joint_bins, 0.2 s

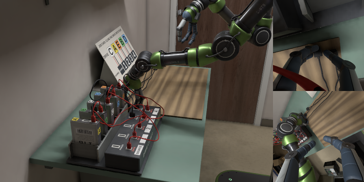R joints -25 1 131 25 -74 155, 471 29 315, 27 27 -92, -52 -77 -38, 34, tips 0 -16 146, 12 21 147, -12 50 146. L joints -3 26 54 12 -43 156, 673 184 28, -2 5 -100, 94 -34 -4, 20, tips 0 22 146, 12 -8 147, -12 -21 146. Torso joints 778. Base. Camera 325 1387 690, 24 -87 -43, -97 -26 -2

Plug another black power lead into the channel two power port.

128 128 128 128 128 128 70 128 128 128 128 128 128 128 128 128 128 128 129 128 128 128 45 128 128 128 128 127 127 128 128 128 128 128 128 128
